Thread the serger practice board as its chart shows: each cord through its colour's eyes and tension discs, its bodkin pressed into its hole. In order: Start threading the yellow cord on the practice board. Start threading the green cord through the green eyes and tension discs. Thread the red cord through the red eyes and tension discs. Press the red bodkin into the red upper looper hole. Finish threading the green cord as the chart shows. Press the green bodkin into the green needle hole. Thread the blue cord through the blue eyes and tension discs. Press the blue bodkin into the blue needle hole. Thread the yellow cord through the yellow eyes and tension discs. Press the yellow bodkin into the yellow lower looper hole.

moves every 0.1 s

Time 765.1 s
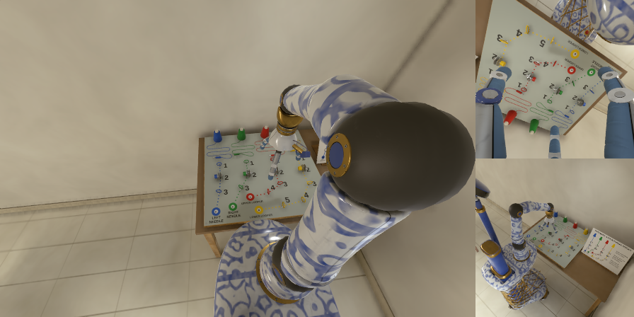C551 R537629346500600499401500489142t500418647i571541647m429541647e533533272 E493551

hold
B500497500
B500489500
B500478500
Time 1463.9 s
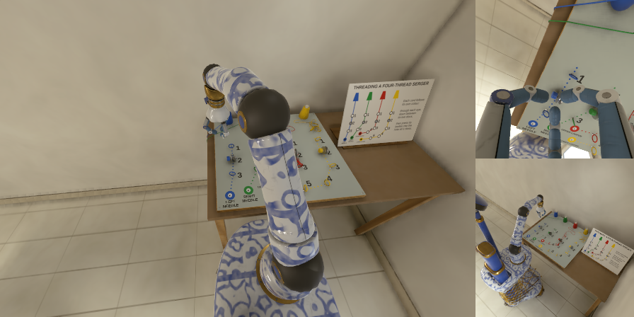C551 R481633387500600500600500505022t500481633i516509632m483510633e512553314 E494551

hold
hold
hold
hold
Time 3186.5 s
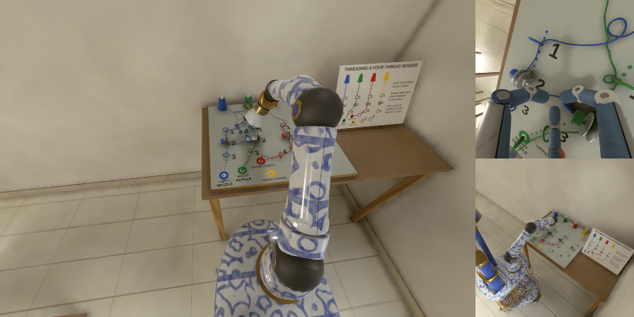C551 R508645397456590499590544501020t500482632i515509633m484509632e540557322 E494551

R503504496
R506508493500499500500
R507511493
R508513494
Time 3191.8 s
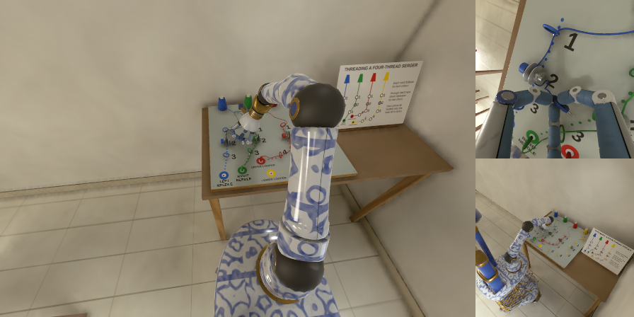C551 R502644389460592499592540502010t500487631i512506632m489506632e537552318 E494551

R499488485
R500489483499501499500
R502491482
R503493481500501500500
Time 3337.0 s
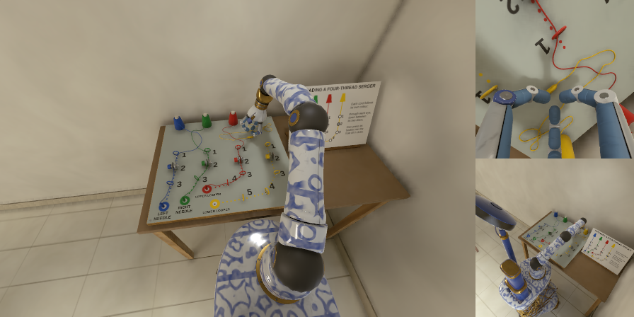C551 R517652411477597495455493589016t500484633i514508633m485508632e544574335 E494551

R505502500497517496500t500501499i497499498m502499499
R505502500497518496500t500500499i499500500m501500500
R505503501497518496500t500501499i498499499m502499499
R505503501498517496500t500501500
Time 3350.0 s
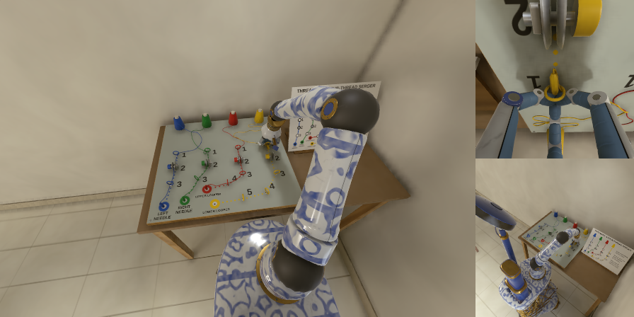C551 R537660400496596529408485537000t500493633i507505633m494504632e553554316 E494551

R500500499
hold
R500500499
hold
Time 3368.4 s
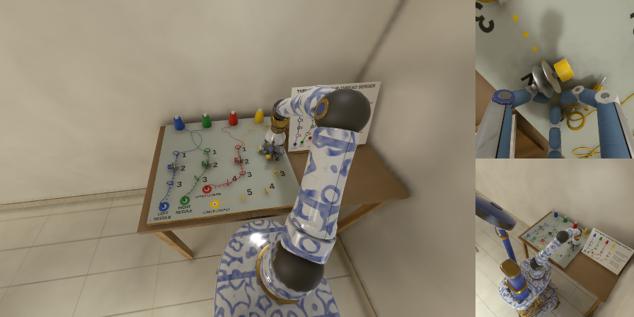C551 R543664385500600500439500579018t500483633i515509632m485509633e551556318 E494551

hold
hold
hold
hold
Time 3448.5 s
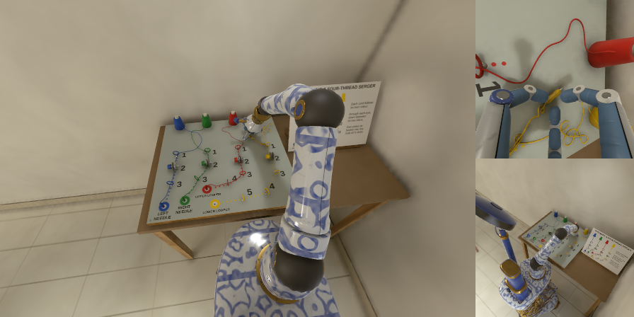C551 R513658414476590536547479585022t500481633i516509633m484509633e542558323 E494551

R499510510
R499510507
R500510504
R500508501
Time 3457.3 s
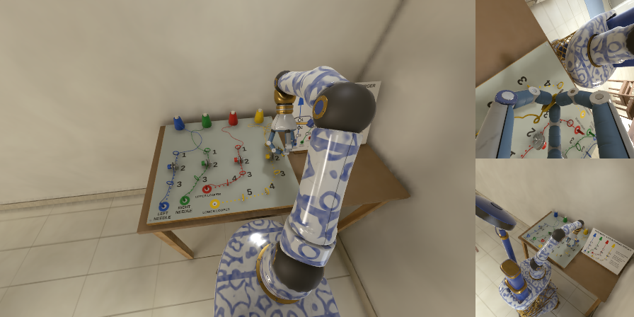C551 R543627350504581441416471454009t500487632i509505631m489507633e546549312 E494551

R502504484504500500500
R502506485504500501500
R502507486504500501500
R502508486504500500500
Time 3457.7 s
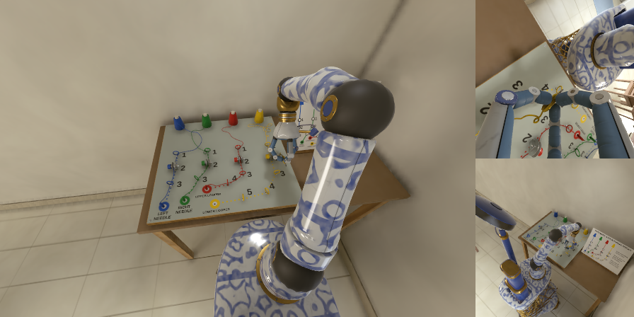C551 R544630344504584446417473452009t500487632i509505631m489507633e546544304 E494551

R502510487503500500500
R502511488503500500500
R502512490
R501513491502500500500
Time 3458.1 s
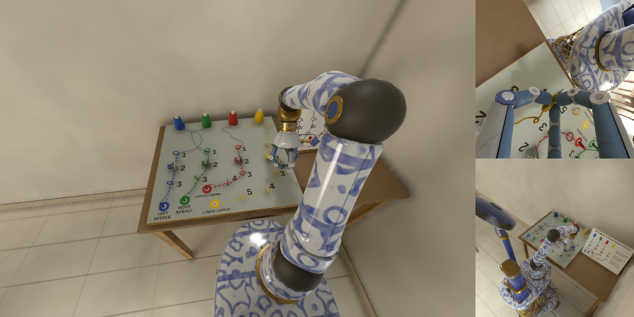C551 R545635339504586449417475451009t500487632i509505631m489507633e545542300 E494551

R501513493
R501513493501500500500
R501512495501500500500
R501509496
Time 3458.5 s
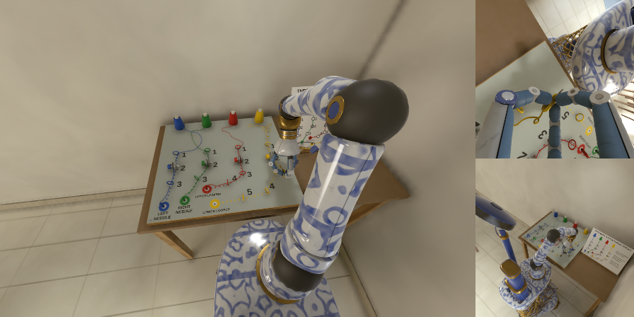C551 R545641336504587451417475451009t500487632i509505631m489507633e545541299 E494551

R500504497501500500500
R500501499
hold
hold
hold
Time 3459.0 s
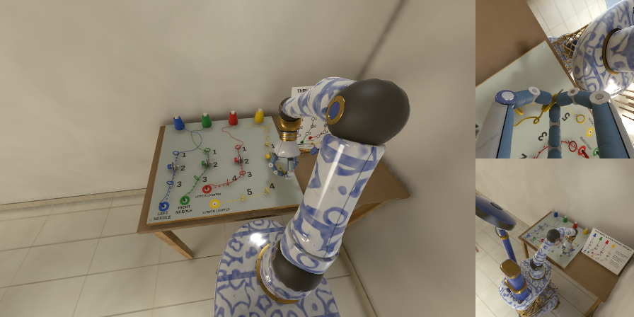C551 R545642336504587451417476450009t500487632i509505631m489507633e545541299 E494551

R496501500500505500500
R492502500500510500500
R490502500500513500500
R489502500499515500500
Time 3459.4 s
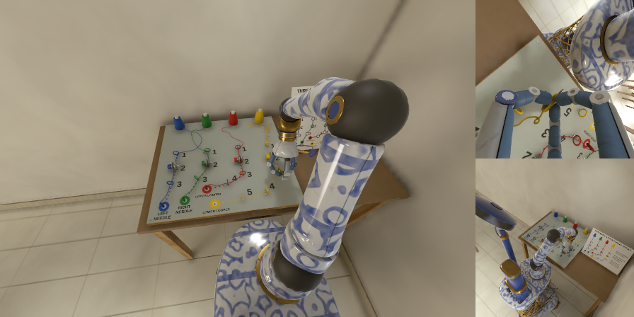C551 R542642336498587451411476461009t500487632i509505631m489507633e545541299 E494551

R489503500499516501500
R488504501500516501500
R488503501500516500500
R488503501499515500500
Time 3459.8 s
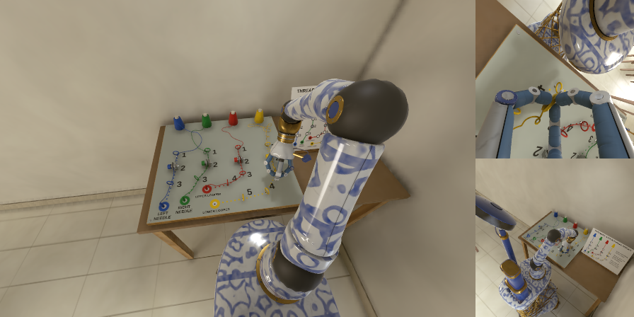C551 R537644336486587453404476484009t500487632i509505631m489507633e546542300 E494551

R489504501499515501500
R489504502499516502500
R489504502498516502500
R490505503498515502500
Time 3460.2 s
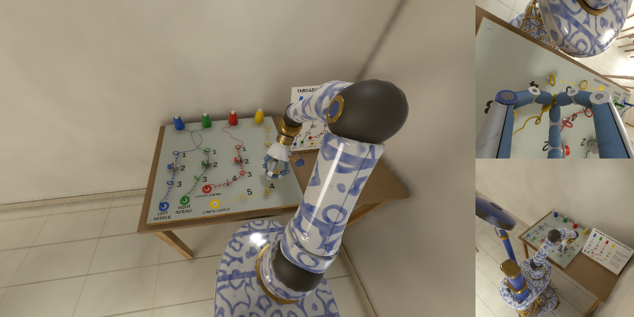C551 R531646337474586455404474507009t500487632i509505631m489507633e546542301 E494551

R490505504499515501500
R490505504499516501500t500501500m502497498
R491505504499516502500
R492506505498515502500
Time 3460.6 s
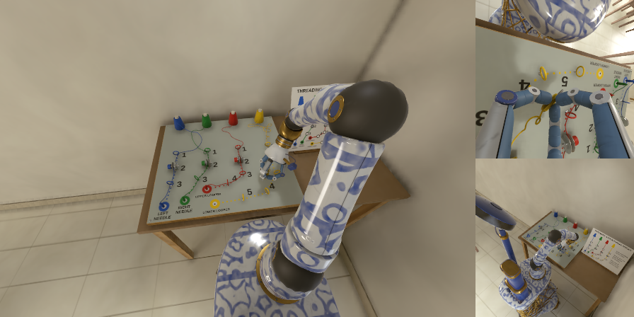C551 R526648339462584461409473530009t500486633i509505631m489506633e547543301 E494551

R492507506498515502500
R493507506499516502500
R494507506499516502500
R495508506499515503500
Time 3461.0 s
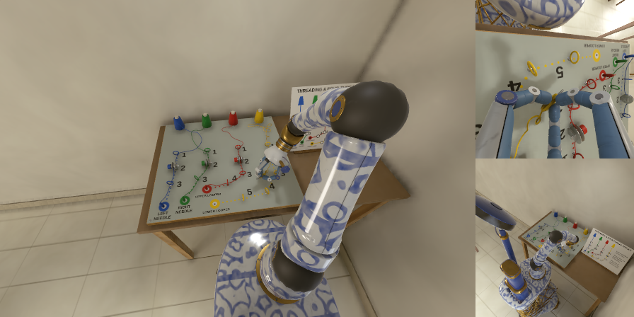C551 R523651342452582469419472551009t500486633i509505631m489506633e549544303 E494551

R496509507498515504500
R497510506498515503500
R498511506500514501500
R499511506501514499500
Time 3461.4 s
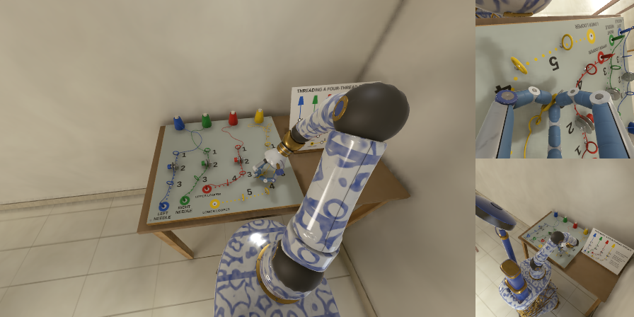C551 R521656345443580479433470568009t500486633i509505631m489506633e551545304 E494551

R500510505502511494500
R500509504503507490500
R499508503503505490500
R500507502502504491500
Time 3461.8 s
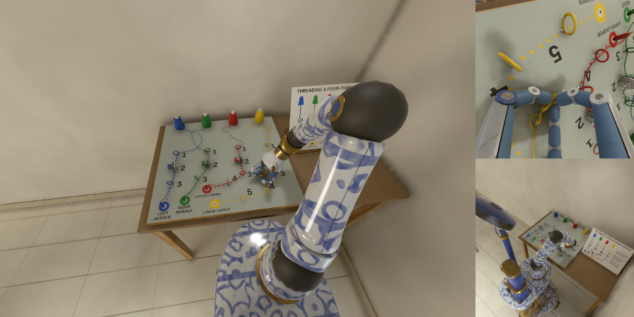C551 R521660347450586489439475576009t500486633i509505631m489506633e549544303 E494551

hold
hold
R501500501501500499500
hold
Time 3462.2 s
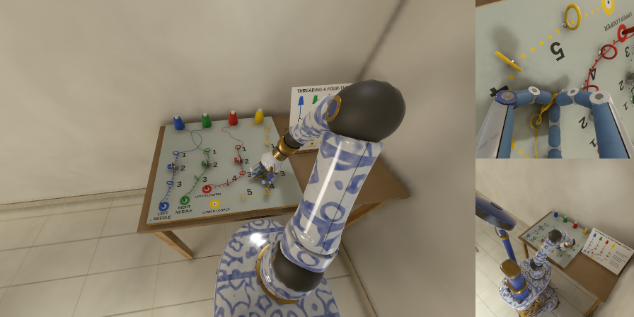C551 R521661348455589491440477576009t500486633i509505631m489506633e547543302 E494551

R500500500500500500500
hold
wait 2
R500497499500496500500
R501496498501491499500
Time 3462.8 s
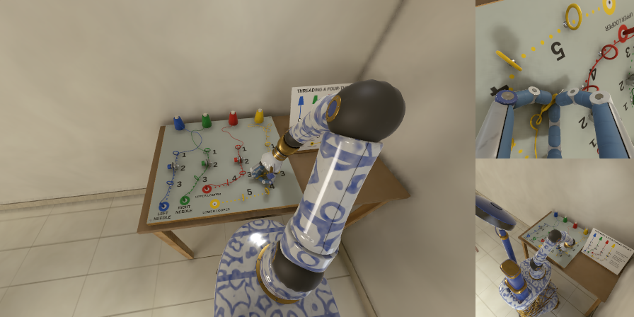C551 R521661347455589490438477575009t500486633i509505631m489506633e547543302 E494551

R502497498501488498500
R502497498500486498500
R502498498500485499500
R502499498500485499500
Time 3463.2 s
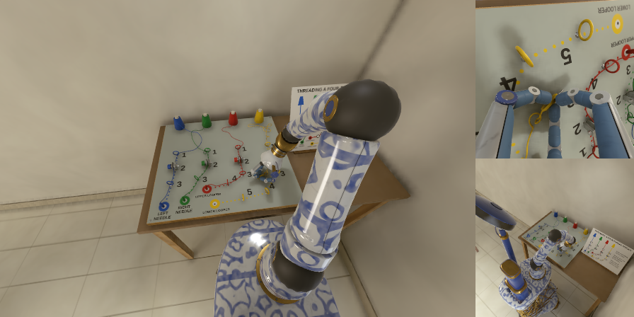C551 R523660346460590482424478560009t500486633i509505631m489506633e546543303 E494551

R502500497500485499500
R502500498500485499500
R502500498499485500500
R502501498499485501500
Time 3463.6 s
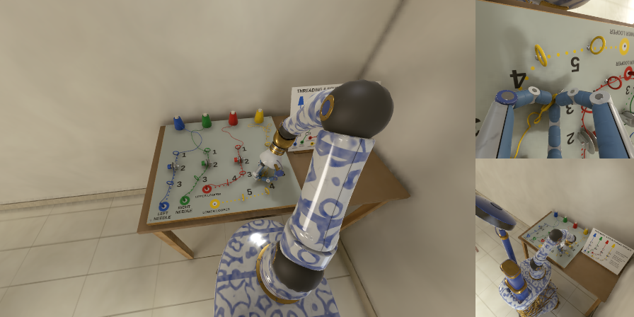C551 R524660345465590473412478542009t500486633i509505631m489506633e546545306 E494551

R502502497499484501500
R502502497499485501500
R502503498499487501500
R501503498499490501500
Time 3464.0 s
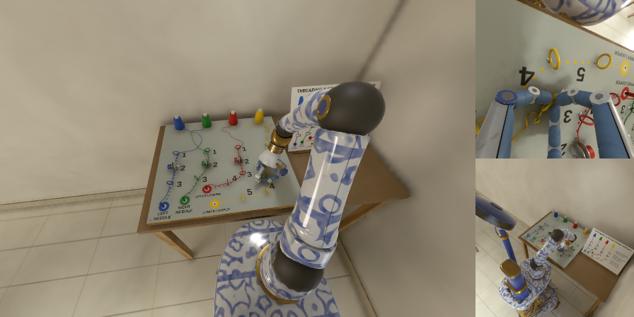C551 R525661344471589464405477521009t500486633i509505631m489506633e546547309 E494551

R501502499500494500500
hold
hold
hold
R500501500
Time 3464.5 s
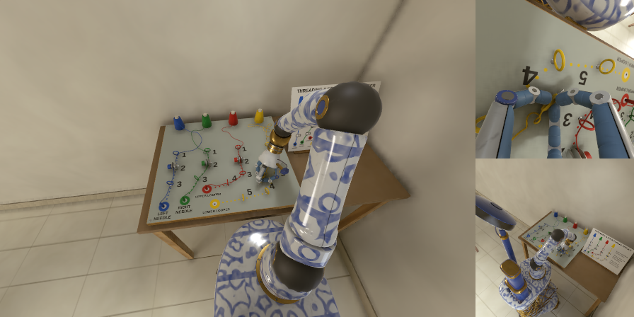C551 R525661343473589463404477516009t500486633i509505631m489506633e546548310 E494551

R500503500
R500503500
R500503500
Rt500502499m501498499
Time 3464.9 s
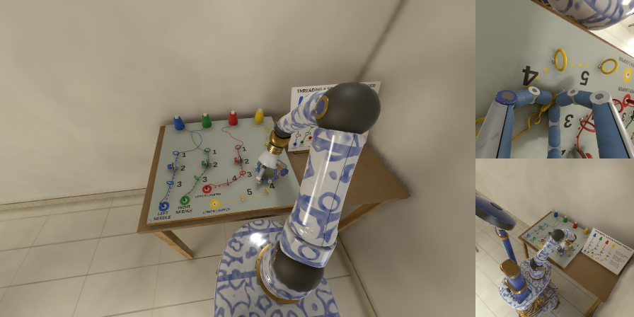C551 R525662343472589463404477516009t500486633i509505630m488506633e547548311 E494551

hold
hold
hold
R500500500
hold
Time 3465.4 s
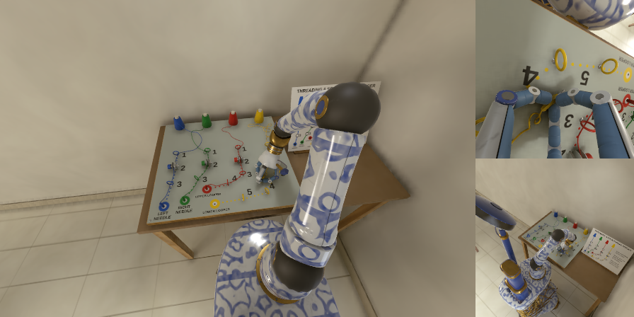C551 R525662343473589463404477516009t500486633i509505631m488506633e547548311 E494551

hold
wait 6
Rt500501499m501500499
Rt500499500m501500500
Ri501501500m499500500
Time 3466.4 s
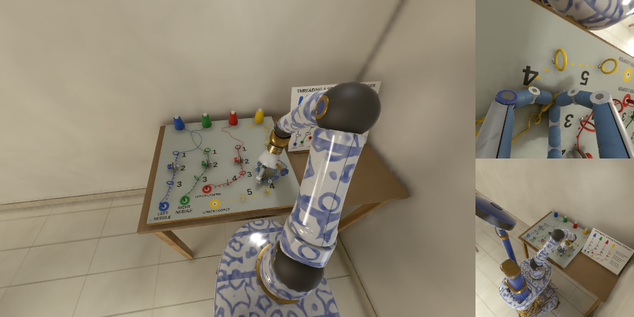C551 R525662343472589463404477516009t500486633i509505631m488506633e547548311 E494551

Rt500498500i502501500m498501500
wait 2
Ri501501501
hold
Ri501501501
Ri502501501
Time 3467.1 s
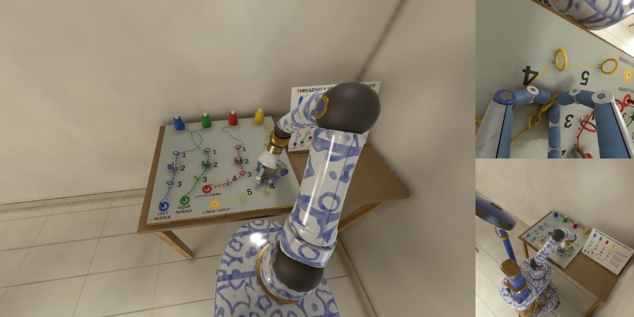C551 R525662343473589463404477516014t500484633i512507632m487507633e547548311 E494551

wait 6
Rt500499500i502501501m499501500
hold
Ri502501500
hold
hold
hold
Rt500497500i502501500m498501500
hold
hold
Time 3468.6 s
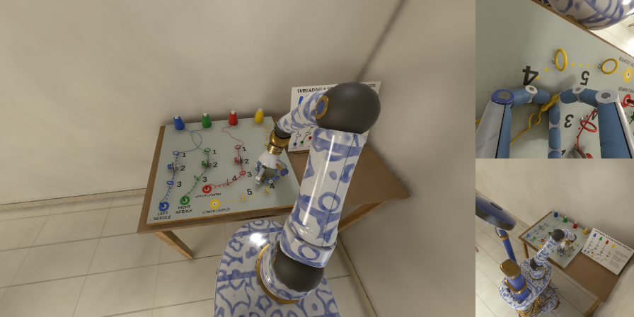C551 R525662343473589463404477516020t500482632i516509632m485509633e547548311 E494551

Rm499501500
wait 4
Rt500497500i502501500m498501500
Rt500496501
hold
hold
hold
Rt500498501
hold
hold
R500498500
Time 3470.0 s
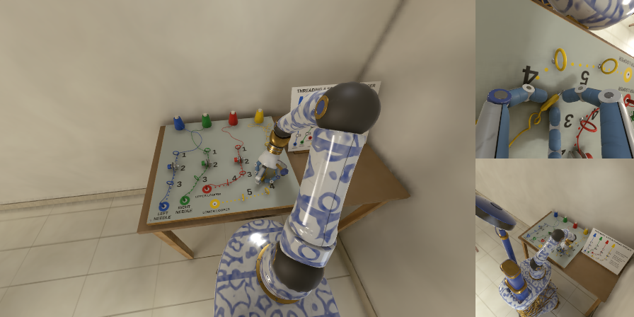C551 R525662343473589463404477516026t500479632i518511632m482510632e547548311 E494551

R500496500501500499500
R500494499503500498500t500500501
R499492499505500497500t500501500
R499490500506500496500
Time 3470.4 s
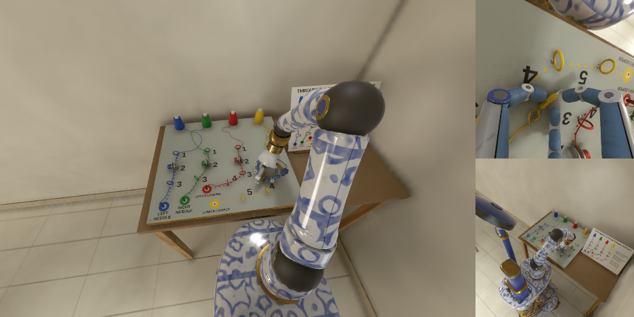C551 R525660343475591467403479515027t500478633i518511632m482510633e545546307 E494551

R499489499507500495500t500501499
R499487499509500493500
R499487499511500492500
R499488499511500492500
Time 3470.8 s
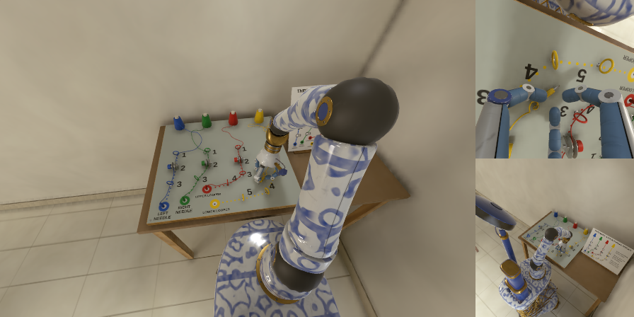C551 R525655343485597480402487513026t500479633i518511632m482510633e540540297 E494551

R499490499510500493500
R500494499506500495500
hold
hold
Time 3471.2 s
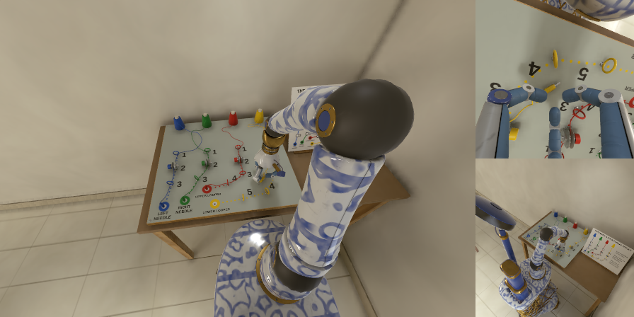C551 R525652343492599489401493512026t500479632i518511632m482510633e537537290 E494551

hold
R500500501
R501500502 B498502500
R503500504 B496503500
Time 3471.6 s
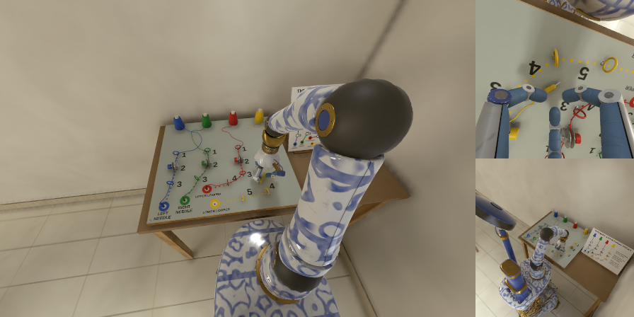C551 R525653344492599489401493512026t500479632i518511632m482510633e537537290 E494551

R503499505 B495504500
R505500506 B495505500
R505500508 B493506500
R506500509 B492506500
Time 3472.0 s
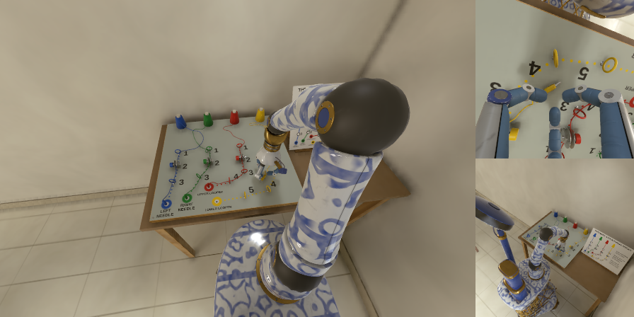C551 R527653347492599488401493512026t500479632i518511632m482510633e538538292 E494551

R507500509 B491507500
R507500511 B490508500
R507499511 B489509500
R509499512 B489510500
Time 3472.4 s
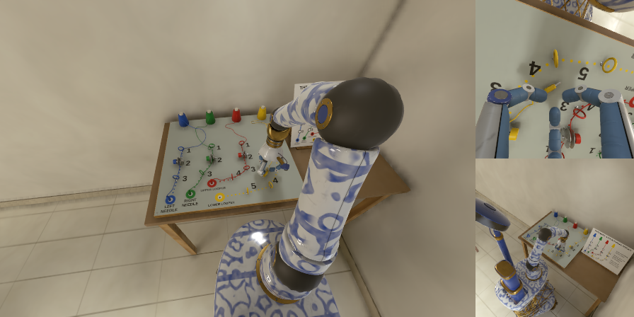C551 R530652351492599488401493512026t500479632i518511632m482510633e539539296 E494551

R509500513 B488510500
R509500514 B488510500
R509500513 B487510500
R508500514 B487510500
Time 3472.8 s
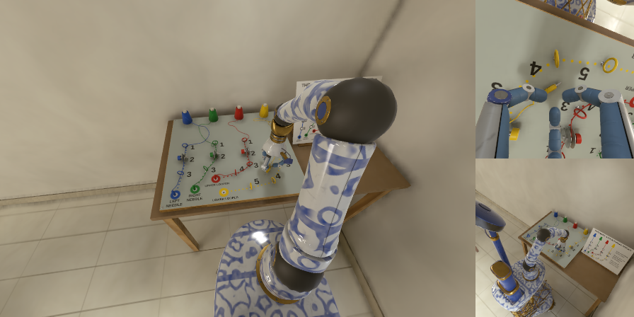C551 R534652357492599488401493512026t500479632i518511632m482510633e541541300 E494551

R509500513 B488511500
R509500513 B488511500
R508500513 B488510500
R509500512 B489509500
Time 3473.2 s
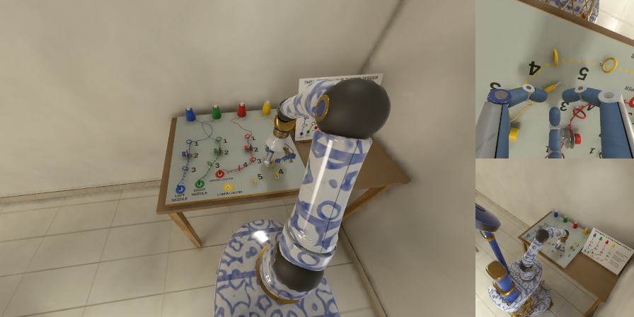C551 R538652363492599488401493512026t500479632i518511632m482510633e543544304 E494551

R508500511 B489508500
R507500510 B490508500
R506499509 B491508500
R505500509 B492507500
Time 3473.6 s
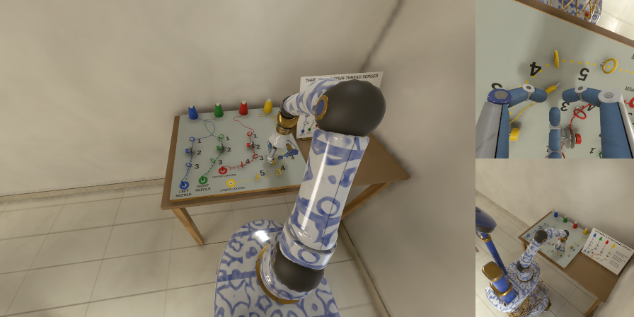C551 R541652367492599488401493512026t500479632i518511632m482510633e545546307 E494551

R505500508 B493505500
R504500506 B495504500
R503500505 B496504500
R502500503 B497503500
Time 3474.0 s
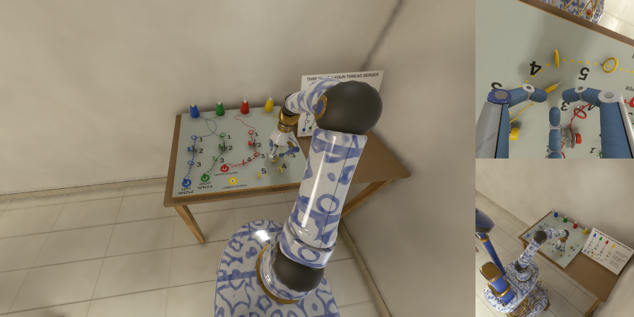C551 R543652370492599488401493512026t500479632i518511632m482510633e545547309 E494551

hold
hold
hold
hold
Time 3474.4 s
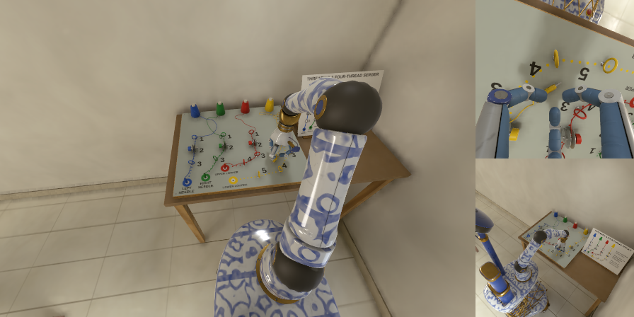C551 R543652371492599488401493512026t500479632i518511632m482510633e546547309 E494551

R500499500500508499500t500505500i496497500m504497500
R500498499499515498500
R499498499499518498500i496498500m504497500
R499499499499518497500t500499500i499500500m501500500
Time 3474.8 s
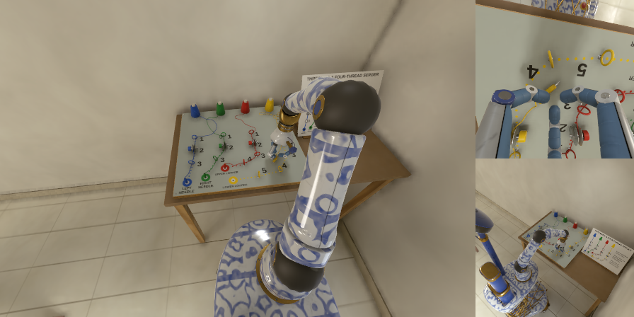C551 R543652370492599489405495530018t500483632i515508633m486508633e544546309 E494551

R500499499499518497500t500501499i498499498m502499498
R500500499499518498500t500501500i498499500m501500500
R499500499500518498500t500501499i499499499m502499499
R499500499500518498500i498499500
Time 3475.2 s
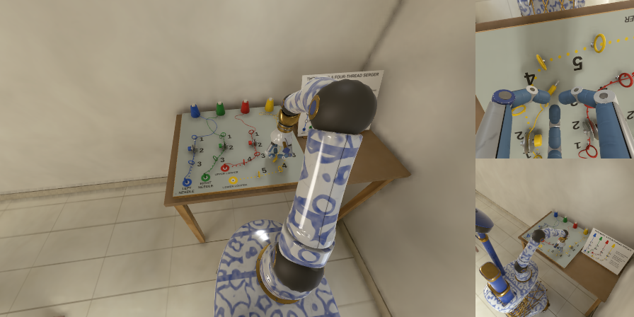C551 R543652370493599490417499555015t500484632i513508632m487507632e542546308 E494551

R500500499499518498500t500502501i499500501m500500501
R500500500499518498500t500501500i499499499m501499499
R499500500500518498500t500501500i499499499
R499500499500518498500t500501500i500500501m500500501
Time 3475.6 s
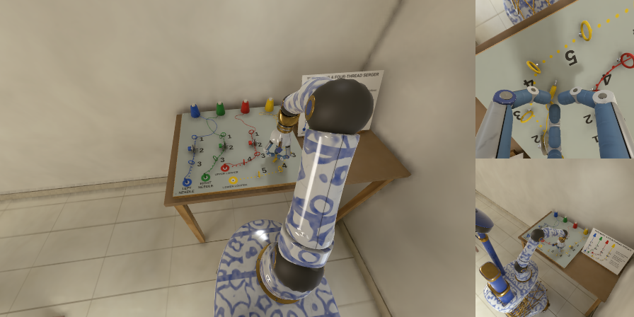C551 R543652370494599492435502576013t500485632i512507631m488507631e540545307 E494551

R499501498499518498500i501500501
R499501499499518498500
R499500500500518498500
R500500499500518498500
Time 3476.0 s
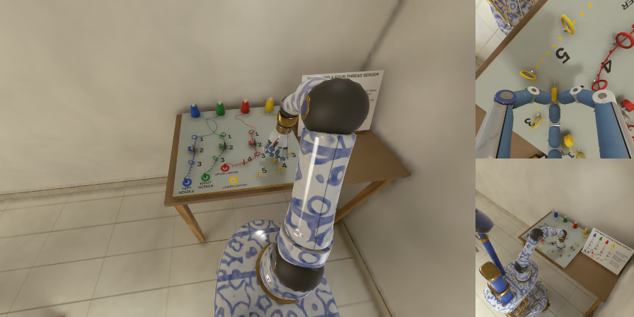C551 R543652369495600493459505591013t500486632i513507632m487507633e538545307 E494551

R500500499500518498500
R500500499500518498500
R499501499500518499500
R499501499500518499500
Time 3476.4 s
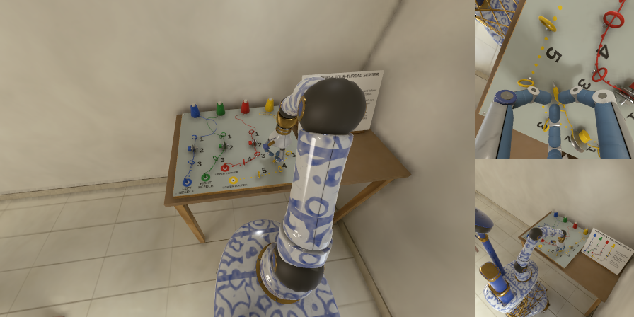C551 R542653369495600494485505599013t500486632i513507632m487507633e536544306 E494551

R499500500500518498500
R499500499500518498500
R500501499500518499500
R500501499500518499500
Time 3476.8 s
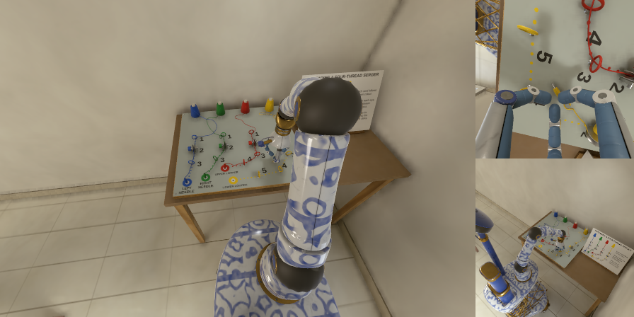C551 R542653369496600495513505599013t500486632i513507632m487507633e534544306 E494551

R499501499500518499500
R499500499500518498500
R500500499500518498500
R500501499500518499500
